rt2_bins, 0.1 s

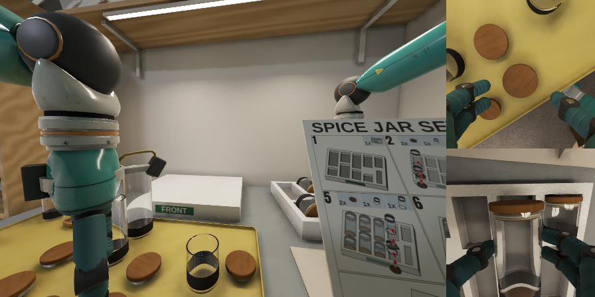R 528 -378 116, 2 5 -100, 19 98 5, 51, tips 0 -37 145, 12 31 146, -12 30 146. L 367 109 79, 2 1 -100, -84 -54 -2, 72, tips 0 45 146, 12 -44 147, -12 -44 147. Base. Camera 188 -13 236, 99 -14 -8, -14 -99 0

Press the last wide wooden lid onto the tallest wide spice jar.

0 127 129 124 126 126 128 182 128 128 128 128 128 128 128 128 128 128 127 118 128 128 128 110 128 128 128 128 128 128 128 128 128 128 128 128
